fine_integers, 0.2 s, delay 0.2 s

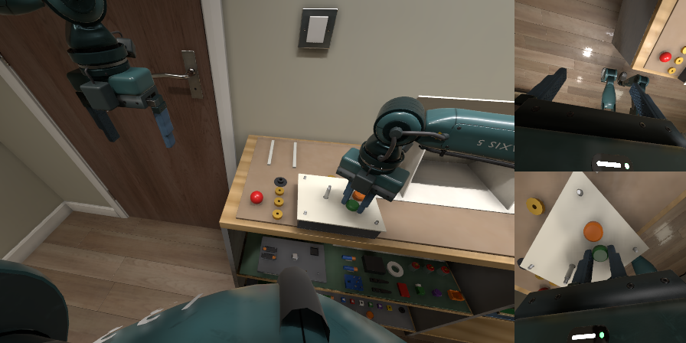R 421 -160 68, 0 0 -100, -56 -83 0, 26. L 394 288 217, 0 0 -100, 0 -100 0, 110. Base. Camera 110 13 437, 71 12 -69, 16 -99 0
42122,-16006,6803,-30031,9220,55,2620,39362,28843,21712,31415,-8,9,11000,0,0,0

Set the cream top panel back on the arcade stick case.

42122,-16009,6704,-30021,9219,72,4096,39373,28843,21702,31415,-7,4,11000,2,0,0
